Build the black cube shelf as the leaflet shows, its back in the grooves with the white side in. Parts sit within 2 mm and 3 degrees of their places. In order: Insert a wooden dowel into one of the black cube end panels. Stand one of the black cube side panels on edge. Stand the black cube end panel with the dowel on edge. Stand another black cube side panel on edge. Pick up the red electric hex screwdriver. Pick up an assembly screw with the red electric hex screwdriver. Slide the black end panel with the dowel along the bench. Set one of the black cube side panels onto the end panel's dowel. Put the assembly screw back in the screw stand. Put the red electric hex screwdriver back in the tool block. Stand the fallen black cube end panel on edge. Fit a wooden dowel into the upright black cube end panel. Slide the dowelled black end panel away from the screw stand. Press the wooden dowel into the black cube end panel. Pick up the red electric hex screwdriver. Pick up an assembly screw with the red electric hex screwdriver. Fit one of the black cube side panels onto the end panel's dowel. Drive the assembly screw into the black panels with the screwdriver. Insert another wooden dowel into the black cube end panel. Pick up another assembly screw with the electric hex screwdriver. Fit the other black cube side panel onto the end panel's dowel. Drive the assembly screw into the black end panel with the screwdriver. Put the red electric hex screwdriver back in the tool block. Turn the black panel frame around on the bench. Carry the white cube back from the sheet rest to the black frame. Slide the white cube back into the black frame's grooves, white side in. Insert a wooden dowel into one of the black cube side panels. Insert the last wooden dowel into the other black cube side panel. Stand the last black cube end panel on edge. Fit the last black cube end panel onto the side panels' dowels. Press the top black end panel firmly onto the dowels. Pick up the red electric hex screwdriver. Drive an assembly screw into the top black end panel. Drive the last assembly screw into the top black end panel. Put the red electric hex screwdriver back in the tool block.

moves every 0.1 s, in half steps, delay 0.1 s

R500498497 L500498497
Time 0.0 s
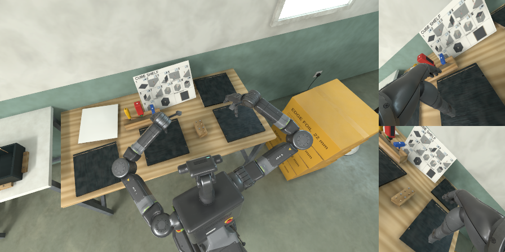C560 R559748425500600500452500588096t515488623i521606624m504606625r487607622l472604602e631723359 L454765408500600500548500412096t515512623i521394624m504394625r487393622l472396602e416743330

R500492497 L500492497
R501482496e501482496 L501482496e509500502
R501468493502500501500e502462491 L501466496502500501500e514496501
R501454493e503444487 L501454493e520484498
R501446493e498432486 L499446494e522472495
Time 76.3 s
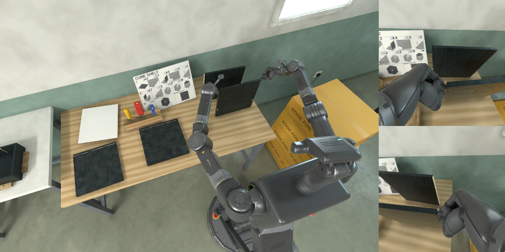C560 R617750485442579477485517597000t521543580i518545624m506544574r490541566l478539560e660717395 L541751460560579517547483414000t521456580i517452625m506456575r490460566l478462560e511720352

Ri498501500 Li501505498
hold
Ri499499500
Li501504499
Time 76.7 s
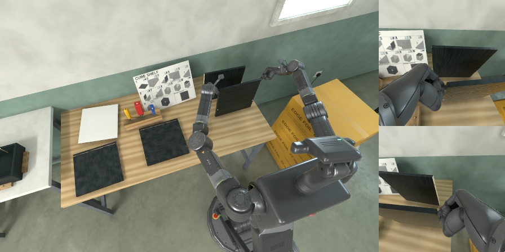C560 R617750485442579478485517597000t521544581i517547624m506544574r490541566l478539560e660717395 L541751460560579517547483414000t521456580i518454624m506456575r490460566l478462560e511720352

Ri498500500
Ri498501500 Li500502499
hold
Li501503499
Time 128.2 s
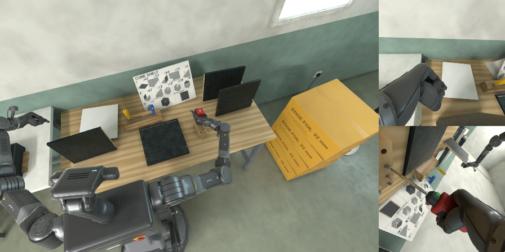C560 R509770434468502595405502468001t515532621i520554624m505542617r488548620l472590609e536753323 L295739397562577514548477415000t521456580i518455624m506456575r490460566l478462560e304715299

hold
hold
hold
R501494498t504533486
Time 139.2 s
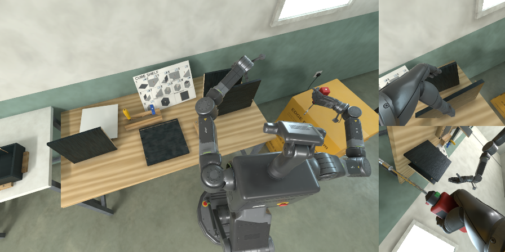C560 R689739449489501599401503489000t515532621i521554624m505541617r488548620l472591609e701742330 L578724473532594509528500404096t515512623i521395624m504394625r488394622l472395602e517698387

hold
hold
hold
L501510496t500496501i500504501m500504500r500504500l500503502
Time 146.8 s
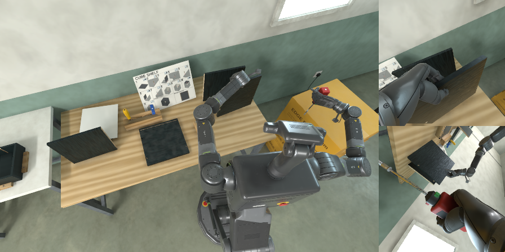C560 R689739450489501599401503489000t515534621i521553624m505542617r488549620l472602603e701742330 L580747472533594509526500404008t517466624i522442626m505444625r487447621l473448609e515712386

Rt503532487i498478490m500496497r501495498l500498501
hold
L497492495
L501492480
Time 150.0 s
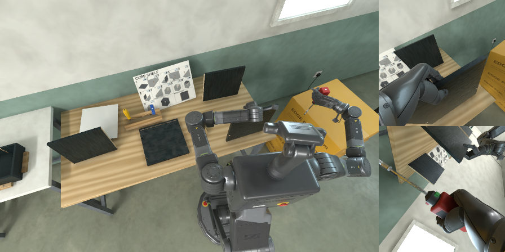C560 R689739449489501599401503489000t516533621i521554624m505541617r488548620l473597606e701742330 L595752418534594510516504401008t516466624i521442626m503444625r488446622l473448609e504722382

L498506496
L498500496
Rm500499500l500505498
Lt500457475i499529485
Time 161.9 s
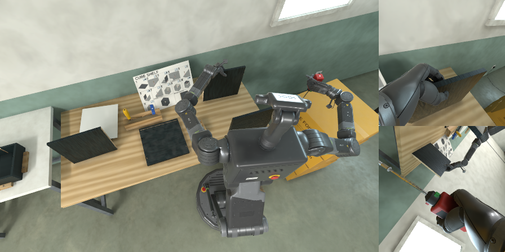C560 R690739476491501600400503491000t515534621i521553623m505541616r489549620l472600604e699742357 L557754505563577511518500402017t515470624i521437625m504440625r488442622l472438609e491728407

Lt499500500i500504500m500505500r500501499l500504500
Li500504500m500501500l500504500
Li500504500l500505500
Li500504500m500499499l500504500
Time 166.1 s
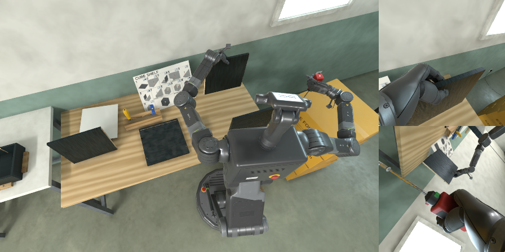C560 R690739476491501600400503491000t515533621i522552623m505541616r488548619l472600604e699742357 L557726505563577512518500402009t516467624i522443626m504444625r488446621l473448609e491715410

L495418496e512452510
L498432496
L498458496
hold
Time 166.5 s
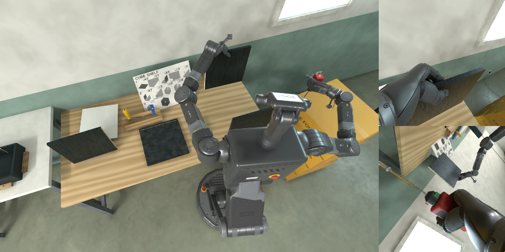C560 R690739476491501600400503491000t515533621i522552623m505541616r488548619l472600604e699742357 L557713505563577511518500402009t516467624i522443626m504444625r488446621l473448609e492706412

hold
hold
hold
hold
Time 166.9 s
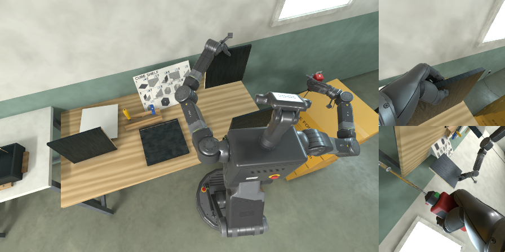C560 R690739476491501600400503491000t515533621i522552623m505541616r488548619l472600604e699742357 L557712506563577511518500402009t516467624i522443626m504444625r488446621l473448609e493705412

L494494495
hold
hold
hold
hold
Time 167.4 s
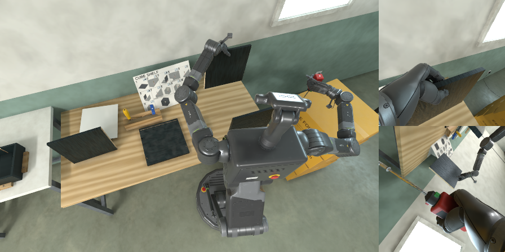C560 R690739476491501600400503491000t515533621i522552623m505541616r488548619l472600604e699742357 L557712506563577511518500402009t516467624i522443626m504444625r488446621l473448609e492706412

Lt502456475m501516491r501506497 B497495495
B492487487
B486476477
Lm496517490r501505498 B480467469
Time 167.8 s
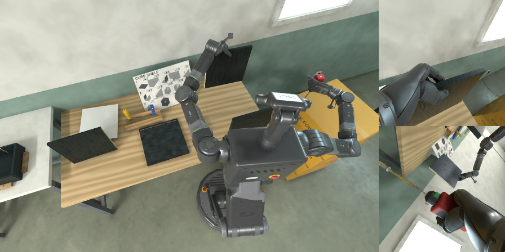C560 R691739475492501600400503492000t515533621i522552623m505541616r488548619l472600604e702742354 L558713506564576511517500401009t516467624i522444625m508445625r488446621l473448609e495706412

B475459461
B470453454
Lm501515492 B467448449
B465445447
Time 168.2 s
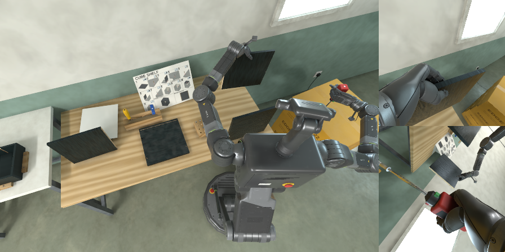C560 R724739451503501600400503503000t515533621i522552623m505541616r488548619l472600604e719742331 L596712496564577504505500400009t515468624i522444625m503445625r488446621l472448609e520706412

B464444445
B463443444
B465445446
B467448449
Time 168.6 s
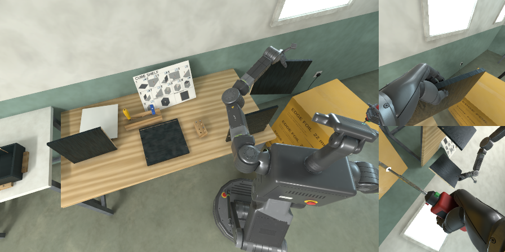C560 R765739413519501598402503519000t515533621i522552623m505541616r488548619l472600604e741742295 L645712478564577493490500401008t515468624i522444625m501445625r488446621l473448609e557706406

B471454454
B475459460
B480467468
Rt504531487i497479490m500496497r501495498 B485476477
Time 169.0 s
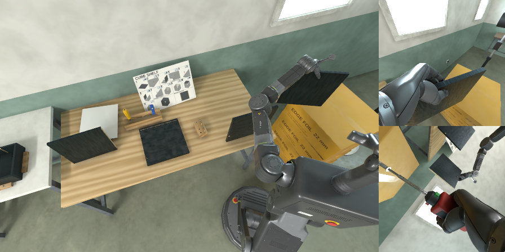C560 R794739375532501595405503532000t515533621i522552623m505541616r488548619l472600604e754742262 L684712455562577485477500403008t515468624i522444625m501445625r488446621l473448609e587706396

B492487487
Ll499501500
hold
hold
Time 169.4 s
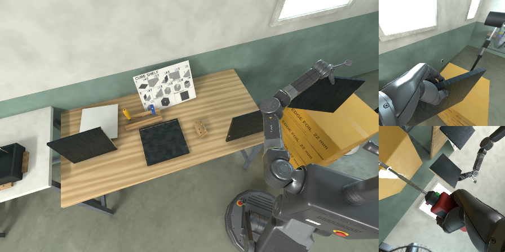C560 R802739361536501593407503536000t516533621i522553623m505541616r488548619l472600604e758742251 L697712446562577482472500404008t515468624i522444625m501445625r488446621l473448609e596706392

hold
hold
hold
hold
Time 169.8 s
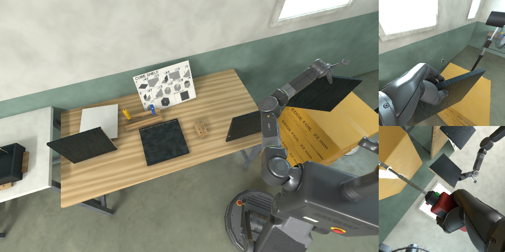C560 R802739363536501593407503536000t516533621i522553623m505541616r488548619l472600604e758742251 L695712448562577482472500404008t515468624i522444625m501445625r488446621l472448609e596706392

Lm504515491r500505498l500499500
L490494502
hold
Ll500502499
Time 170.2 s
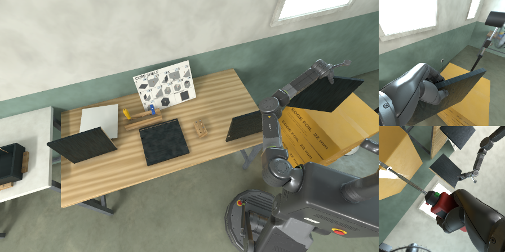C560 R802739362536501593407503536000t516533621i522553623m505541616r488548619l472600604e758742251 L696712447562577482472500404009t515468624i522444625m504445625r487446621l472447609e596706392

R493496497 L495484496
R479498501 L495466496500496500500
R460500509 L493440497500492500500
R442500515 L491414498500486500500
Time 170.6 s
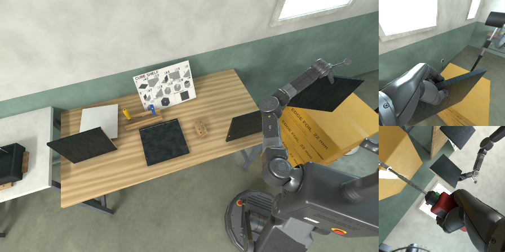C560 R801739363536501593407503536000t516533621i522553623m505541616r488548619l472600604e757742250 L696711448562577483473500404009t515468624i522444625m505445625r487446621l472448609e597705392

R429502518500498500500 L490400497500484500500
R425502519 L490392497500484500500
R425504519 L491392495502484501500
R427504518500498500500 L491392498503484500500
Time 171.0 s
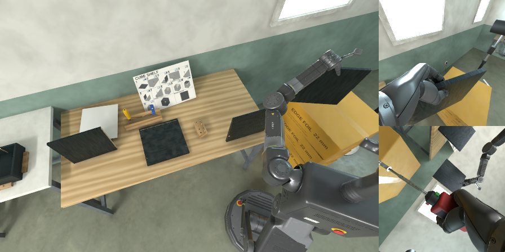C560 R789740366535501594407503535000t516533621i522553623m505541616r488548619l472600604e755745248 L695694448563577488482500402009t515468624i522444625m505445625r487446621l472448609e600695392

R427504518 L487394497501482498500
R425504519 L476400501500476500500m500515492r501506497l501502500e516430477
R425504519499498502500 L461414504500470500500e505440481
R424504518499496502500 L447436509502466501500e492456488
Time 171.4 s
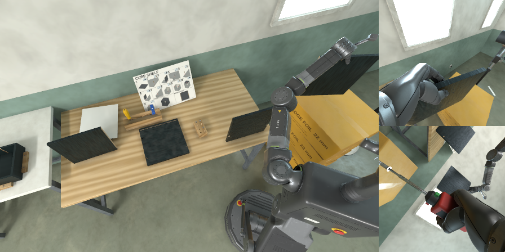C560 R777742370535500594406503535000t516533621i522553623m505541616r488548619l472600604e753746246 L694677448564577495492500400009t515468624i522444625m505445625r487446621l472448609e604682389

R425504519 L437460514502464501500l501500500e478476495
R425502519 L433476516502464501500e470486499
R427502521 L431488516500464500500e472492503
R427504518500498500500 L431494516500464500500e470496502
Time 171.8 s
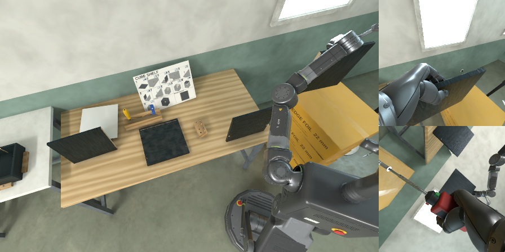C560 R763743374534501594406502534000t516533621i522553623m505541616r488548619l472600604e753746246 L685667451563577510515501401009t515468624i522444625m502445625r487446621l472448609e600676388

R428504516 L432492514500464500500m503515491l501502499e472496500
R427504518 L430490513502464501500e474494500
R427502518500498500500 L430492513502464501500e479494501
R425504519 L431494516500464500500e478496498
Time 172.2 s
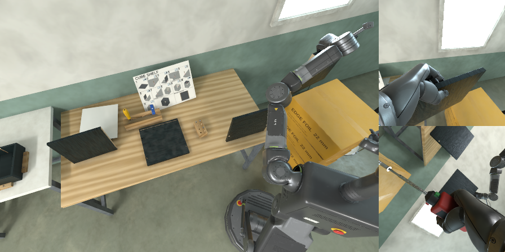C560 R748745378533500594406502533000t516533621i522553623m505541616r488548619l472600604e754745248 L671667456558577527541502409009t515468624i522444625m502445625r488446621l472449609e595675388

R425504519499496502500 L432494517500464500500e484494497
R425504519 L431494516500464500500e488494498
R428502519 L432492514502464501500e490490497
R427504518500498500500 L432492514502464501500
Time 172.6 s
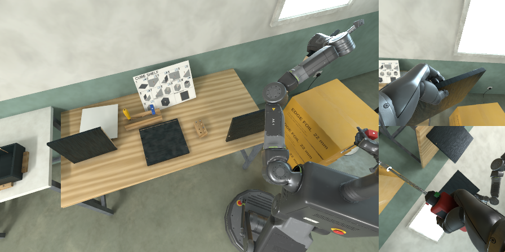C560 R734747383531501595405501531000t516533621i522553623m505541616r488548619l472600604e759740254 L658667460549577540561502421009t515468624i522444625m503445625r488446621l472449609e591675389

R429504518 L433492516502464501500
R427506518 L433494516500464500500r501505498l500501500
R427506518 L433492516500464500500
R425506517498496499500 L433494516500464500500
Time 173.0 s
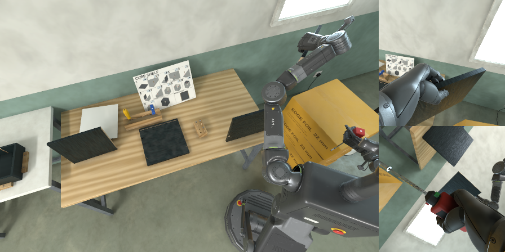C560 R721748387531500595405501531000t516533621i522553623m505541616r488548619l472600604e765733265 L645667464538577551578503438009t515468624i522444625m503445625r488446621l472448609e589673388

R427506518 L433492516503464500500
R428504519 L433494516503464500500l500500499
R427504518499498502500i498477489m500497498r501495497 L433492516502464501500
R427504518 L436494515500464500500
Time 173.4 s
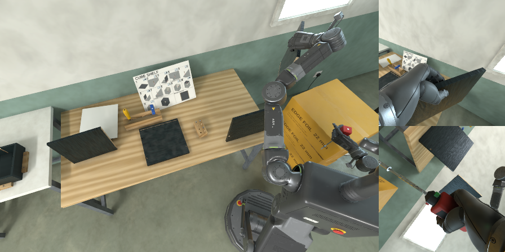C560 R707750391530500595405502530000t516533621i522553623m505541616r488548619l472600604e763737277 L632667468525576560591503459008t515468624i522444625m503445625r488446621l472448609e590672388

R427504518 L437498514500462500500l501502500e518488491
R428504519500498500500t503531487r500497499 L437508514502462501500e519494495
R429504518 L443524513502466501500e513506500
R429506518499498502500 L453550511500470500500i498526486m503516491l500501500e505526509
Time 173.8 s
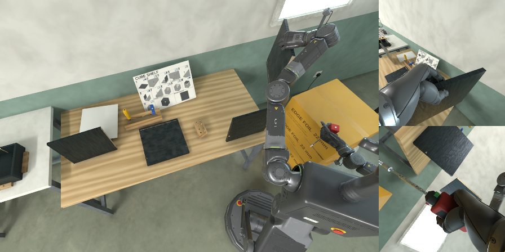C560 R695751394529501596404501529000t516533621i520553624m505541616r489547618l472600604e758742288 L621667472511577563598503479008t515468624i522444625m503445625r488446621l472448609e592671387

R428504519499498502500 L467572506500474500500e492540514
R427504518 L483586502500482500500e486550517
R428504519500498500500 L495592496502488501500m505516491l501499500e481556518
R428504516 L499594494500492500500e480558515
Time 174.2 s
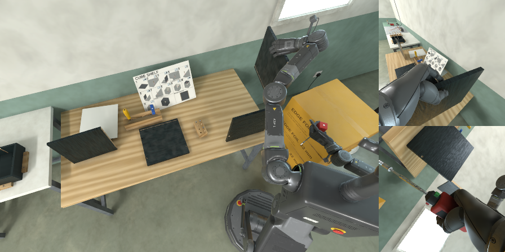C560 R681752399528501596404501528000t515533621i520553624m505541616r488547619l472600604e751747299 L612679475498576565600504498008t515468624i520444625m501446624r488447621l472449609e591678390

R429502518502498501500 L501590493501492498500e483554512
R428506516499496502500 L501592493500492500500e490554510
R432506517e451516548 L502592494500492500500t503455475i500527485m504517490l500501499e497552507
R432502517e448514548 L502592494498492499500e501550506
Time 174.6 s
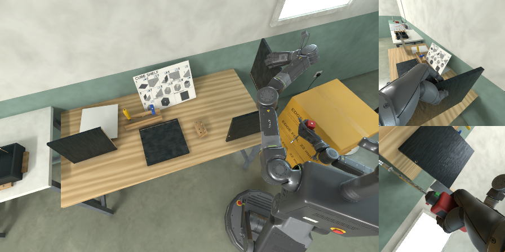C560 R665754403527500596404501527000t515533621i520553624m505541616r488547619l472600604e741752309 L612701475494576565600504505008t515468624i520444625m501446624r488447621l473448609e587689392

R431506516e445516546 L502594494498490499500t502455475m503516491e505552504
R429502518502498501500e442512540 L502590494500492500500m500514493e507550503
R429504518e441512538 L505590494500492500500e510550500
R429504518499498502500e440512536 L503592493500492500500e513548500
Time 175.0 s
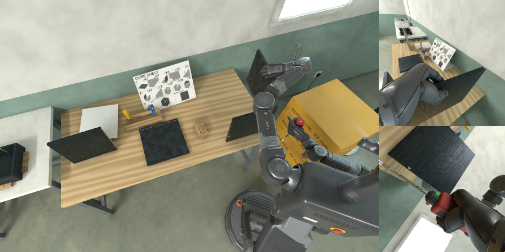C560 R652756407526500596404501526000t515533621i520553624m505541616r488547619l472600604e731755317 L612720475490576564599504511009t515468624i520444625m505445625r488447621l472449608e587699393

R431506516499498502500e440510533 L503592493500492500500e517548498
R432504517 L502590494502492501500e518544497
R435504514500498500500 L502584494501492498500
R444502512 L502572494500492500500
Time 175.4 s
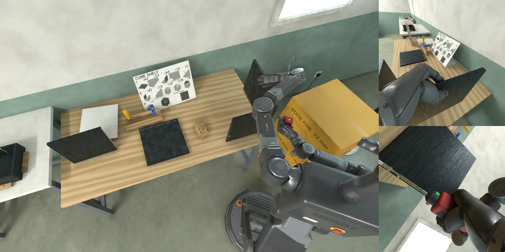C560 R638758411525500597403500525000t515533621i520553624m505541616r488547619l472600604e719758323 L612739475487576563599504516009t515468624i520444625m507445625r488446621l472448608e589709393

R461500507499498502500 L501550496i499526486l502501500
R480498502499498502500 L502522494
hold
hold
